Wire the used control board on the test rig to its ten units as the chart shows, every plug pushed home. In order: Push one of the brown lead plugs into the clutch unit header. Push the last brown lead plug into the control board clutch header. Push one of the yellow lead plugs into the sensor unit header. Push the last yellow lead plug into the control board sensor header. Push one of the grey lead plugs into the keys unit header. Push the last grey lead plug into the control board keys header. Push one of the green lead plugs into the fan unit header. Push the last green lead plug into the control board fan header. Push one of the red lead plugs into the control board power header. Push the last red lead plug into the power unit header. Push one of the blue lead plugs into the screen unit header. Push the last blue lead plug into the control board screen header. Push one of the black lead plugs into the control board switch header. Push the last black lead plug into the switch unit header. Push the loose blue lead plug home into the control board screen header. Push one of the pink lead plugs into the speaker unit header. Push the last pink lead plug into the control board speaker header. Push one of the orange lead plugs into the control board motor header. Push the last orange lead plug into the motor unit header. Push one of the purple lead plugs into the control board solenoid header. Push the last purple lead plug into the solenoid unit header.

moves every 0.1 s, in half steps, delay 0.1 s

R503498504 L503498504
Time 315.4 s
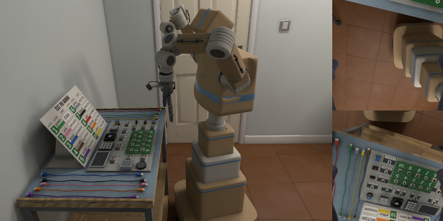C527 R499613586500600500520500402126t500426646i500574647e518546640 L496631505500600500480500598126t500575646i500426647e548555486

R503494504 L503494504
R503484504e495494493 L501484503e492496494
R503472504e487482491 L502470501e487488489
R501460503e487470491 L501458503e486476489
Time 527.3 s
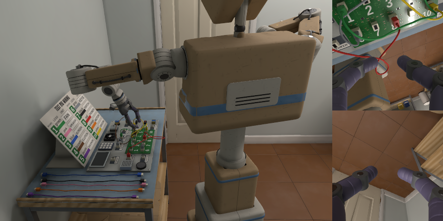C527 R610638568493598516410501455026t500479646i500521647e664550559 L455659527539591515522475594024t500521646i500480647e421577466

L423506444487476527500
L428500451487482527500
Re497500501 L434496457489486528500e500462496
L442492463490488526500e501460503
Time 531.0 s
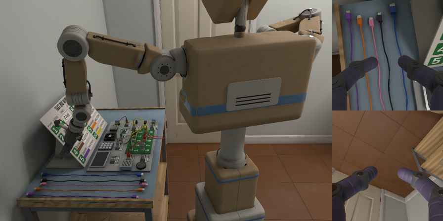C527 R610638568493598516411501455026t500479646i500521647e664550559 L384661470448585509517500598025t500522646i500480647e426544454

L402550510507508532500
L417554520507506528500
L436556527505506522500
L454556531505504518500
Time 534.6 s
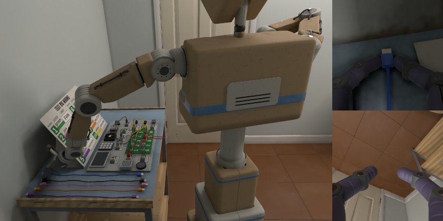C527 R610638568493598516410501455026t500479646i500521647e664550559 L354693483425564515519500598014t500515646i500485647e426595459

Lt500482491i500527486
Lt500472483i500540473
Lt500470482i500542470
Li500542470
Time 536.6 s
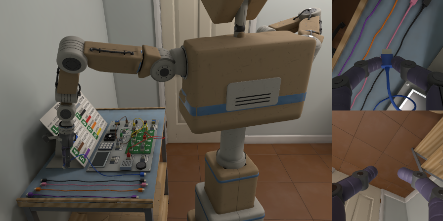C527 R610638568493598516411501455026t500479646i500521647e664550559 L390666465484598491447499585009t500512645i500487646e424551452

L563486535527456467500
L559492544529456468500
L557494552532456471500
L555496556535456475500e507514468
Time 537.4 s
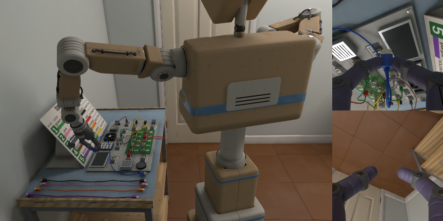C527 R610638568493598516411501455026t500479646i500521647e664550559 L414664487514592536407500537009t500512645i500487646e428550442

L563524562537462489500
L551540550532466493500
L533552532526474497500
L518552513518482500500
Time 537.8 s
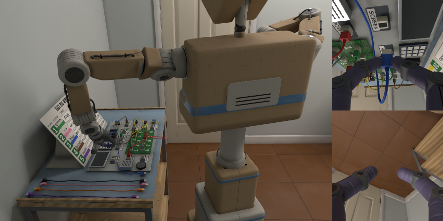C527 R610638568493598516411501455026t500479646i500521647e664550559 L426671499507580559401500512009t500512645i500487646e426558441

L510544503
L507530499
L505512498
L504502497
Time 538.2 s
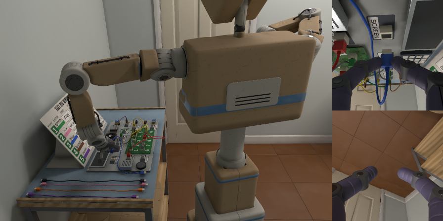C527 R610638569493598516411501455026t500479646i500521647e664550559 L427679501504577564400500506009t500512645i500487646e423569449

hold
hold
hold
hold
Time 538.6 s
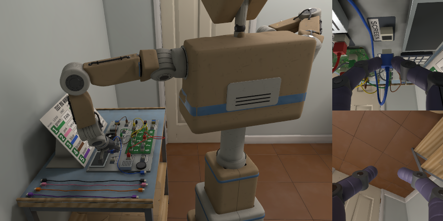C527 R610638568493598516410501455026t500479646i500521647e664550559 L427679501504577564400500506009t500512645i500487646e423570450

hold
hold
hold
hold
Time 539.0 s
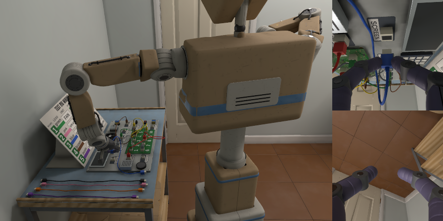C527 R610638568493598516411501455026t500479646i500521647e664550559 L427679501504577564400500506009t500512645i500487646e423570450

hold
hold
Lt500472484i500543469
hold
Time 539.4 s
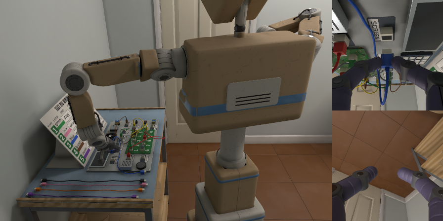C527 R610638568493598516410501455026t500479646i500521647e664550559 L427679501504577564400500506009t500512645i500487646e423570450

hold
L501502498503500499500
L501508498503502499500
L502510496501504498500
L502510496
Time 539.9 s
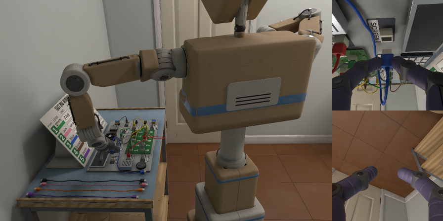C527 R610638568493598516410501455026t500479646i500521647e664550559 L427680501504576565400500507009t500512645i500487646e423572451

L501508498501502498500
L503508499
L501510498
L501508498
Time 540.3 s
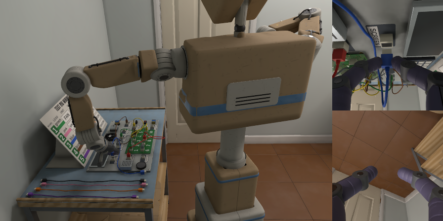C527 R610638568493598516411501455026t500479646i500521647e664550559 L427683500507576565400502509009t500512645i500487646e423574453

L503508499
L503508499
L503508499e502514505
L502510501e503514504
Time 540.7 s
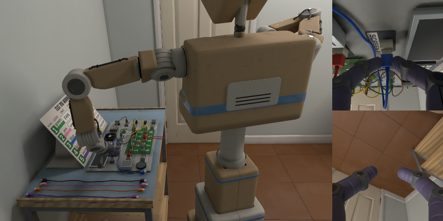C527 R610638568493598516410501455026t500479646i500521647e664549559 L427685500507576565400502509009t500512645i500487646e422577455

L502514501e502516505
L502516501e501518507
L504518502
L502514501
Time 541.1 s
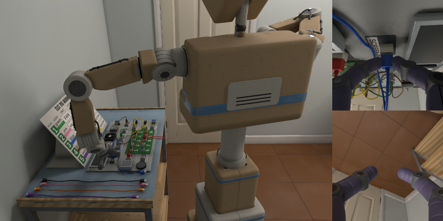C527 R610639568493598516411501455026t500479646i500521647e664550559 L427687500507576565400502509009t500512645i500487645e423579455

L502516501t500471483i500542472
L502514501
L502508501
L503504499
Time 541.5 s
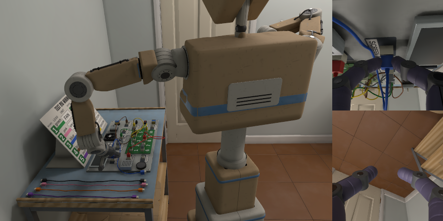C527 R610639568492598516411500455026t500479646i500521647e664550559 L427687500507575566400501508009t500512644i500487645e423580456

L503500499
L503498499
hold
hold
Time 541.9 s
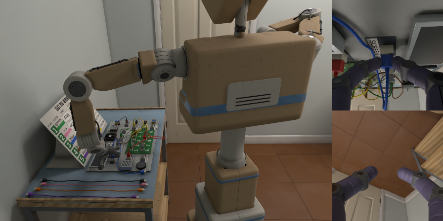C527 R610639569493598516410501455026t500479646i500521647e664550559 L427687500507576565400502509009t500512645i500487645e423579455

L503496499
hold
hold
hold
Lt500475486i500537477
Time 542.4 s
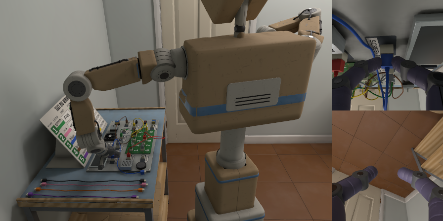C527 R610638568493598516410501455026t500479646i500521647e664550559 L427687500507576565400502509009t500512645i500487646e423578455

Lt500489495i500517492
Lt500501500i500499500
Lt500503500i500498500
L501498498t500504500i500496500
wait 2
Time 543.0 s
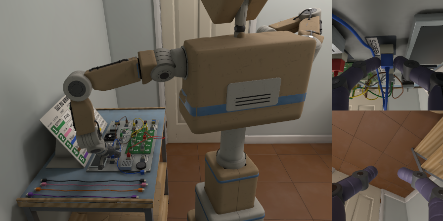C527 R610638568493598516410501455026t500479646i500521647e664550559 L427687500507576565400502509016t500516645i500483646e423578455

hold
L504496497t500502501i500499501
L502486487i500498501
L500470478t500503501
L500448469497498501500
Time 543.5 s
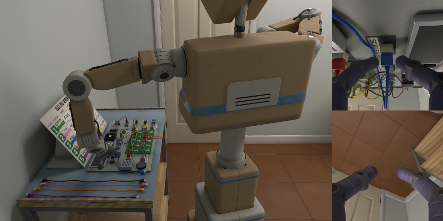C527 R610638569493598516411501455026t500479646i500521647e664550559 L427685499507576565400502509021t500519646i500481647e423578455

L500430469491494500500
L502420477479484498500e516388454
L508414488463476493500e526376460
L512418495453472491500e531386473
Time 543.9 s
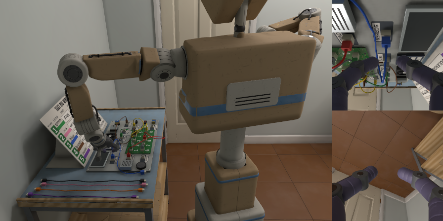C527 R610638568493598516410501455026t500479646i500521647e664549559 L427669493501585553400503497023t500520646i500480647e426555445

L512426499450472489500e527414495
L513432495449470486500
L520442492452470485500
L526454488453470482500
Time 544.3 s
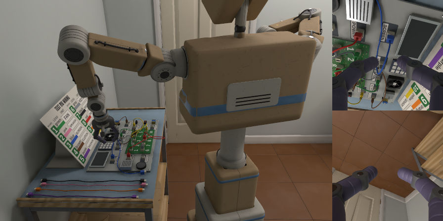C527 R610638569493598516410501455026t500479646i500521647e664550559 L430656492502598522404507474023t500520646i500480647e430541446

L534466485453470477500
L539476484454470475500
L545484482458468473500
L545492480459468469500
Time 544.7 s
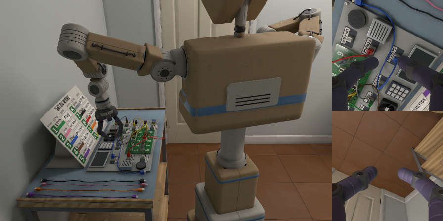C527 R610638569493598516410501455026t500479646i500521647e664550559 L436651488514599496411510455023t500520646i500480647e428542451

L545498480462470468500
L548500479466468465500
L549500477468468465500
L550502475474468463500
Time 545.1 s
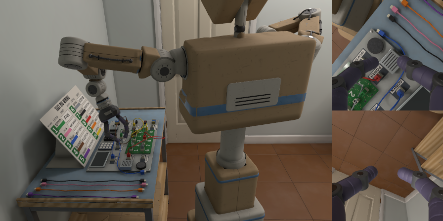C527 R610638569493598516411501455026t500479646i500521647e664550559 L446651484540589477428515433023t500520646i500480647e423552457

L551506474476468462500
L553516473480466464500
L553528473486462464500
L544550475495456473500
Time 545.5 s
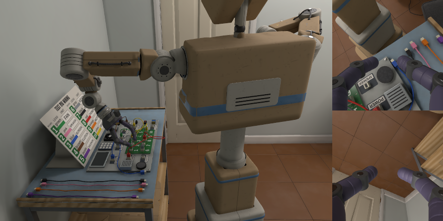C527 R610638568493598516411501455026t500479646i500521647e664550559 L457653479567571477451519415023t500520646i500480647e422561459

L529572481503450484500
L519586485508446493500
L508592488510448498500
L502584492508458502500
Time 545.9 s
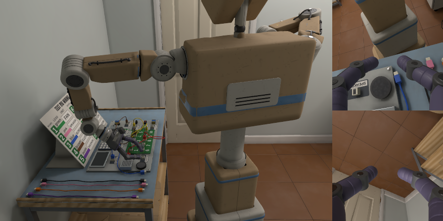C527 R610638568493598516410501455026t500479646i500521647e664550559 L463671476579561508490525404024t500520646i500480647e422570456

L503572495507468504500
L504558497505478503500
L503544499
L502526501501496503500
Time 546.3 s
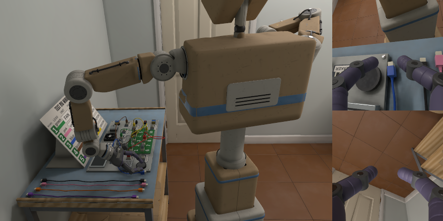C527 R610638568493598516411501455026t500479646i500521647e664550559 L463683476576561522505528404024t500520646i500480647e423579455

hold
hold
hold
L502500496t500498499i500503499
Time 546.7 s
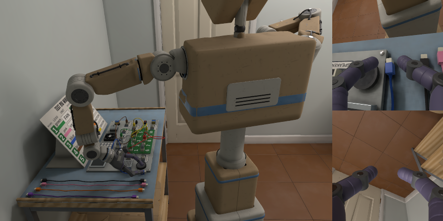C527 R610638569493598516410501455026t500479646i500521647e664550559 L463686476576561523506528404024t500520646i500480647e423582454

L502504496499500502500t500490497i500515495
L502508496t500497499i500505498
L502508496497500501500t500488496i500517493
L504508497497500501500t500503502i500494503
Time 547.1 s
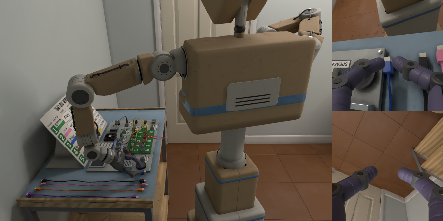C527 R610638568493598516411501455026t500479646i500521647e664550559 L463687476575562522506528404009t500515644i500489644e424583454

L503510499i500493503
L503510499
L501510498
L503508499
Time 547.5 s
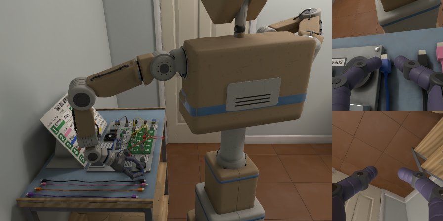C527 R610638568493598516411501455026t500479646i500521647e664550559 L463690475575562522506527404016t500517646i500484646e424586454

L503508499
L501510498
L503498499
L501494498
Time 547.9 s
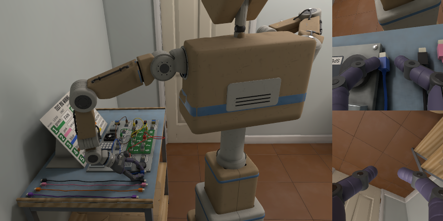C527 R610638568493598516410501455026t500479646i500521647e664550559 L464691476575562522506527404018t500517646i500483646e425588455

hold
hold
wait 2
L502498496
L503500490i500501501
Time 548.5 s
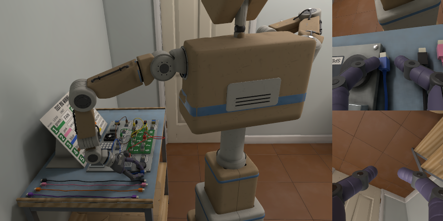C527 R610638568493598516410501455026t500479646i500521647e664550559 L463691476575562522506527404018t500517646i500482646e424587455

L504500482
L504500478i500503500
L504500473
L505500471i500508498
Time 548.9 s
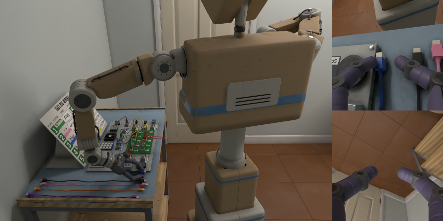C527 R610638569493598516410501455026t500479646i500521647e664550559 L463691473575562522506527404023t500517646i500478648e425587454

L506500474i500511497
L505500480i500514497
L504500493i500513497
Li500502499
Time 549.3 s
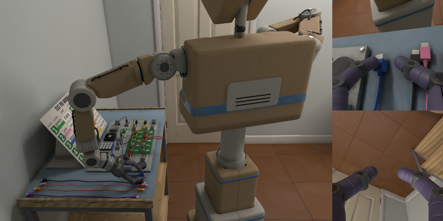C527 R610638568493598516411501455026t500479646i500521647e664550559 L464691469575562522506527404016t500515646i500483647e425587453

Lt500503501i500497501
Lt500503501
L503496499
Lt500503501i500498500
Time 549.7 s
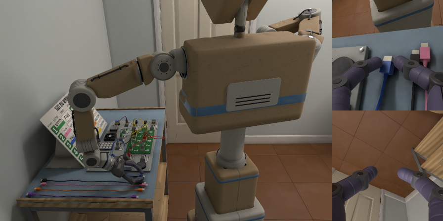C527 R610638569493598516411501455026t500479646i500521647e664550559 L464691469575562522506527404015t500516646i500485647e425587453

hold
Lt500502500
hold
hold
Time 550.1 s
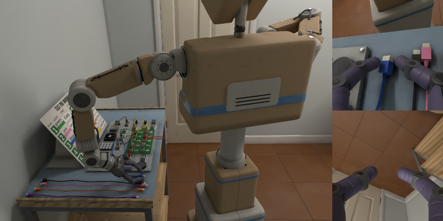C527 R610638568493598516411501455026t500479646i500521647e664550559 L464691469575562522506527404018t500518646i500483647e425586453

hold
hold
hold
Lt500501500
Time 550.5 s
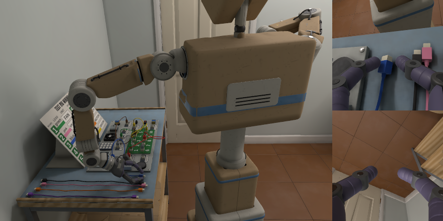C527 R610638568493598516410501455026t500479646i500521647e664550559 L464691469575562522506527404019t500519646i500483647e425586453

Lt500501500
Lt500500501
Lt500499500
hold
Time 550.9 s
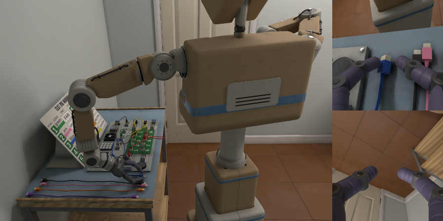C527 R610638568493598516410501455026t500479646i500521647e664550559 L464691469575562522506527404019t500518646i500483647e425586453

hold
hold
hold
hold
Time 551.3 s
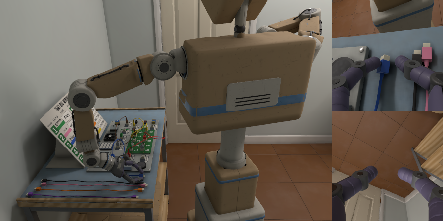C527 R610638568493598516411501455026t500479646i500521647e664550559 L464691469575562522506527404018t500518646i500483647e425586453

hold
L501498503496514500500t500503500i500497500
L498498508493526501500
L496496513491526500500
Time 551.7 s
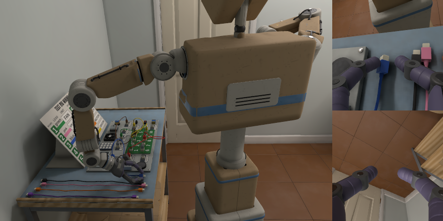C527 R610638568493598516410501455026t500479646i500521647e664550559 L464691469576562518502526403019t500518646i500482647e424587454

L496496513494522499500
L498502508496514500500
L504506502
hold
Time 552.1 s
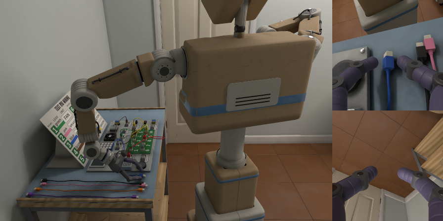C527 R610639569493598516411501455026t500479646i500521647e664550559 L463691472578563504488522403024t500520646i500480647e424589458

hold
hold
hold
hold
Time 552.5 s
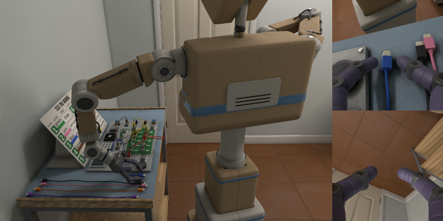C527 R610638568493598516410501455026t500479646i500521647e664550559 L463692472578563504487521403023t500520646i500480647e425590459

hold
hold
hold
hold
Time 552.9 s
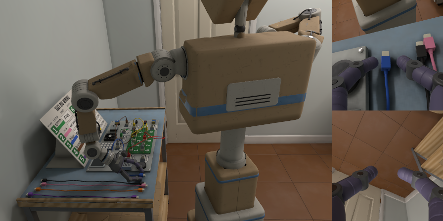C527 R610638568493598516410501455026t500479646i500521647e664550559 L463692472578563503487521403023t500520646i500480647e425590459

Lt500501501
hold
hold
hold
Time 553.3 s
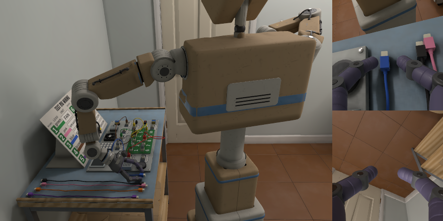C527 R610638568493598516410501455026t500479646i500521647e664550559 L463692472578563503487521403023t500520646i500480647e425590459

hold
hold
hold
hold
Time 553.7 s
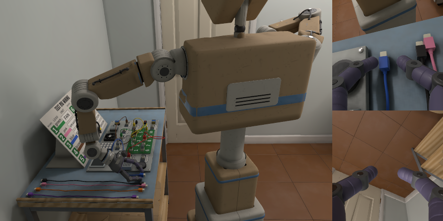C527 R610638568493598516411501455026t500479646i500521647e664550559 L463692472578563503487521403023t500520646i500480647e425590459

L502500501488500503500
L502502501476500504500
L501504503471500504500t500502500
L499504502473500505500
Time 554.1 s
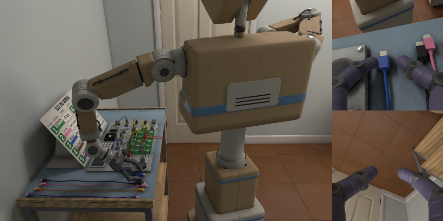C527 R610638568493598516410501455026t500479646i500521647e664550559 L463692472577564498487513402023t500520646i500480647e425591460

L499502502483500503500
Lt500500499
Lt500499500i500495501
hold
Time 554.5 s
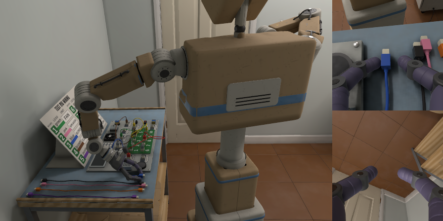C527 R610638568493598516411501455026t500479646i500521647e664550559 L462693472576564490487500401021t500521646i500484646e425593463

Lt500496500i500501501
L503498504t500495500i500502501
Lt500495500i500503501
Lt500495500i500504500
Lt500495500i500504500
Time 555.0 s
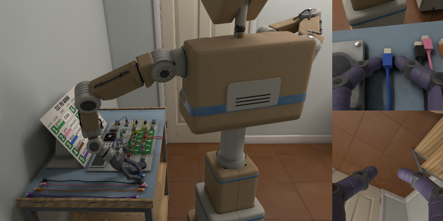C527 R610638569493598516410501455026t500479646i500521647e664550559 L462693472576565490487500401014t500517646i500487646e425593464

Lt500494500i500505500
Lt500498499i500501500
Lt500487494i500517492
Lt500476487i500533479
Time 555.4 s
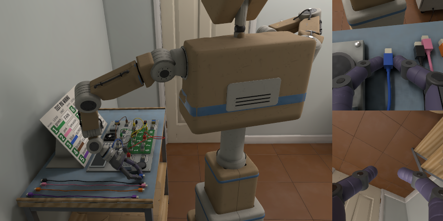C527 R610638568493598516410501455026t500479646i500521647e664550559 L462693472576564490487500401009t500514647i500488647e425593464

Lt500473484i500537474
L504498497t500479489i500530482
Lt500486493i500521489
Lt500487494i500520490
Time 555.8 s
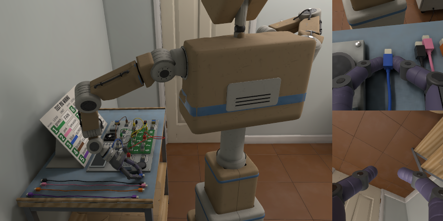C527 R610638569493598516410501455026t500479646i500521647e664550559 L462693472576564490487500401005t500512645i500490646e425593464

hold
L503494499
L503476499499502502500
L502456501500508504500
L503432504502520510500
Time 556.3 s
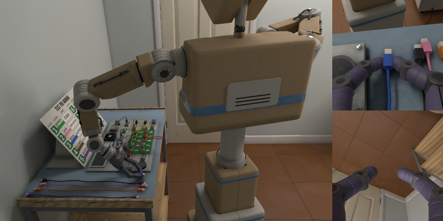C527 R610638568493598516410501455026t500479646i500521647e664550559 L462690472575565489486499401006t500512645i500490646e425591463

L504414506504532515500t500485493i500523488
L499408511508544520500t500482491i500527485
L490410515509552522500t500479489i500531481
L473426523511554523500t500476487i500535478
